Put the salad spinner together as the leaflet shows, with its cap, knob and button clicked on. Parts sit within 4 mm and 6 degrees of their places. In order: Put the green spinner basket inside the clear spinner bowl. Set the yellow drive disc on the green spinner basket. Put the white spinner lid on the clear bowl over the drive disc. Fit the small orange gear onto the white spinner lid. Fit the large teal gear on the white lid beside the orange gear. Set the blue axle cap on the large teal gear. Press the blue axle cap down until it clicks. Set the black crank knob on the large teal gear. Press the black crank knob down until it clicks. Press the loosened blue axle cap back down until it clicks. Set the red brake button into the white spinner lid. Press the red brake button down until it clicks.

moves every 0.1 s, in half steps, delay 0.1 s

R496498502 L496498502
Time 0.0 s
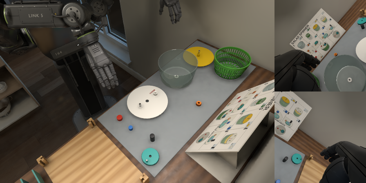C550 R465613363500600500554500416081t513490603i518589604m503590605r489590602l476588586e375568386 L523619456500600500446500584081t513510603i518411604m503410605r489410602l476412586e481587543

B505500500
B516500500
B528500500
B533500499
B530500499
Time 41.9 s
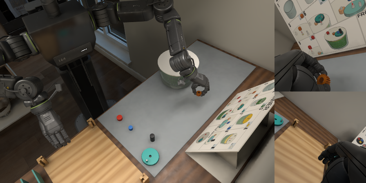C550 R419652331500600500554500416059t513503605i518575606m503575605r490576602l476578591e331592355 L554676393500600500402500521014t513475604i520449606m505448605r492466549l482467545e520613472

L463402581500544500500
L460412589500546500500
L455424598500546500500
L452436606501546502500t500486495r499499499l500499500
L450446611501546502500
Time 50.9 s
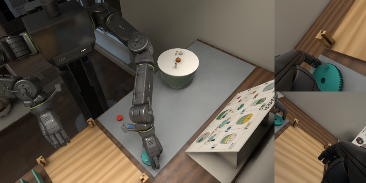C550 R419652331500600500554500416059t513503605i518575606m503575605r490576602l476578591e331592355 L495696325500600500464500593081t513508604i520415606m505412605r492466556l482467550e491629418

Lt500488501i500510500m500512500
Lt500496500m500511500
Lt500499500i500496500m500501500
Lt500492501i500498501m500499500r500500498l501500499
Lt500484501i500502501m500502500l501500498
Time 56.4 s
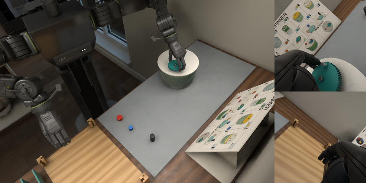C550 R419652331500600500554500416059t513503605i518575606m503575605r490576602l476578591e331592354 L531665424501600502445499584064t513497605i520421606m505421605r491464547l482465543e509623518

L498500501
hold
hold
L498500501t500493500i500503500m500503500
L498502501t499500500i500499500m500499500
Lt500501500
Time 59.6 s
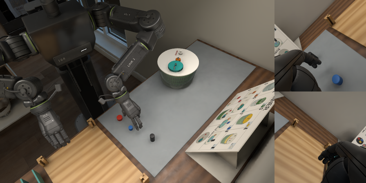C550 R418653331500600500554500416059t513503605i518575606m503575605r490576602l476578591e331592355 L474688360500600501432500573081t513509604i520413605m505413606r492466555l482467550e504614431

hold
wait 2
L501500502
hold
L501502502t500498500i500502500m500502499
L504512505t500493501i500508500m500508500
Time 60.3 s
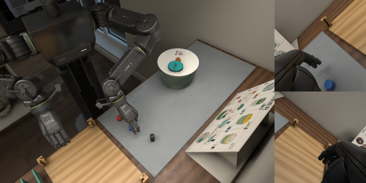C550 R419652331500600500554500416059t513503605i518575606m503575605r490576602l476578591e331592355 L473689358500600500431500573081t513508604i520414605m505413605r492466555l482467550e502615429

L505524507t500488501i500510500m500512500
L505534507t500487500i500508499m500512500
L504536505t500489500i500508499m500512500
L502528504t500490500i500511500m500512500
Lt500489500i500512500m500511500
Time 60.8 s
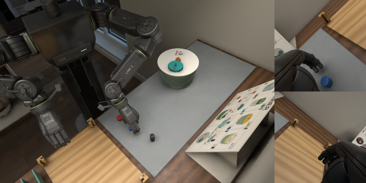C550 R419652331500600500554500416059t513503605i518575606m503575605r490576602l476578591e331592355 L474695359500600500431500573050t513492605i520429605m505431605r492466555l482467550e502618429

Lt500496500i500501500m500501500
Lt500491499i500502500m500502499r500500498l500500499
Lt500499500i500504500m500503500r500501500l500500501
Li500502500m500502500r500500501l500500501
Lt500494499i500505499m500505499r500500499l500500499
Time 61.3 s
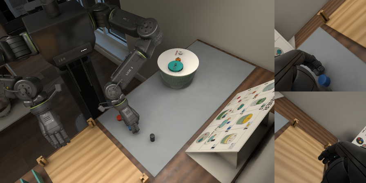C550 R419652331500600500554500416059t513503605i518575606m503575605r490576602l476578591e331592355 L474696359500600500431500573035t513484605i520437605m505437605r492467555l482467550e502619429

Lt500499500i500501500m500501500r500499500l501500500
L501498502t500493499i500504500m500503500r500500499l500500499
Lt500502500i500500501m500499500r500500501l500500501
Lm500499500
Li500499500
hold
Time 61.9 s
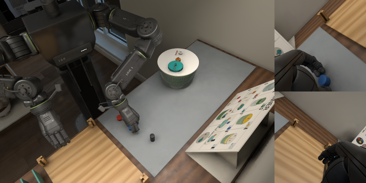C550 R419652331500600500554500416059t513503605i518575606m503575605r490576602l476578591e331592355 L474696359500600500431500573030t513481604i520439606m505439605r492466555l482467550e502619429

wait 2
Lt500495501i500506500m500505501
Lt500489501i500512500m500510501
Lt500488500m500512500
Lt500495499i500503499m500503499
Lt501491497i499505498m500504498r500500498l500500498
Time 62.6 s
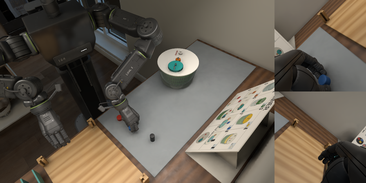C550 R419652331500600500554500416059t513503605i518575606m503575605r490576602l476578591e331592355 L474696359500600500431500573015t513475605i520447606m505447606r492466555l482467550e502619429

Lt501486495i499508497m500505497l501500498
L503492507t501485495m500506497r500500497
L507480512i499509498m500506498l501499498
L522464525t502487496r500500498
L540448546t503487496i498508497r500500498l500500498e536460552
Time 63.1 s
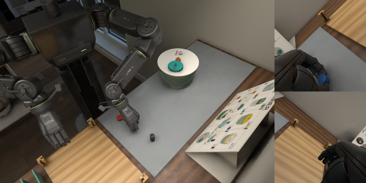C550 R419653331500600500554500416059t513503605i518575606m503575605r490576602l476578591e331592355 L475694360500600500431500573013t512473604i521448605m506447605r492466553l483467548e504618431

L557436567r500500498l500500498e549454579
L571428585e555450603
L580422594r500500498l500500498e554452620
L584420599e549456634
L585420601
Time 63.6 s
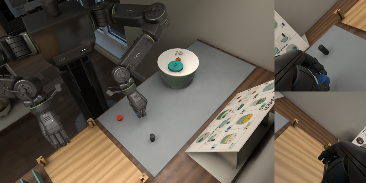C550 R419653331500600500554500416059t513503605i518575606m503575605r490576602l476578591e331592355 L486683372500600499431501573013t512473604i520448605m506448605r492466550l482467545e512610445

L585422601t503487496r500499498l500499499
L586424602
L586426602
L588428603
L588428603e490522648
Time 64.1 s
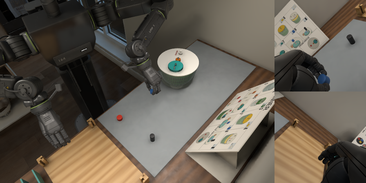C550 R419652331500600500554500416059t513503605i518575606m503575605r490576602l476578591e331592354 L503667391500600499432501573013t513473604i520448605m506448605r492466548l482466544e519606476

L589432605r499499499l500499499
L590436607
L589448605
L585460601
L572480586
